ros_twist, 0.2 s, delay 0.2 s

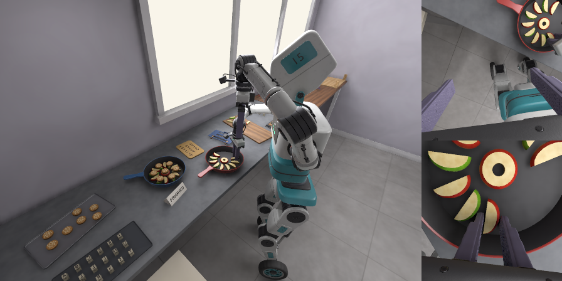R 333 -126 881, 0 0 -100, 45 -89 0, 27. L 325 164 1294, 0 0 -100, 0 -100 0, 128. Base. Camera 328 895 1718, 14 -81 -57, -99 -17 0

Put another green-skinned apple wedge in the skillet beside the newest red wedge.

right_twist: {linear: {x: 0.005, y: -0.023, z: 0.113}, angular: {x: 0.00, y: 0.00, z: 0.00}}
right_gripper: {position: 0.027}
left_twist: {linear: {x: 0.000, y: 0.000, z: 0.000}, angular: {x: 0.00, y: 0.00, z: 0.00}}
left_gripper: {position: 0.128}
cmd_vel: {linear: {x: 0.000, y: 0.000}, angular: {z: 0.00}}
